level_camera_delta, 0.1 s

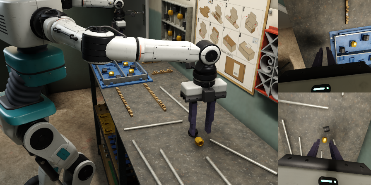R 185 493 737, 0 100 0, 98 0 21, 42. L -125 470 1627, -1 100 0, 29 0 -96, 17. Base. Camera 552, -1 43 90, 100 2 0

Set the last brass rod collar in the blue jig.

R500521500500500500500 L500500500 B500500500
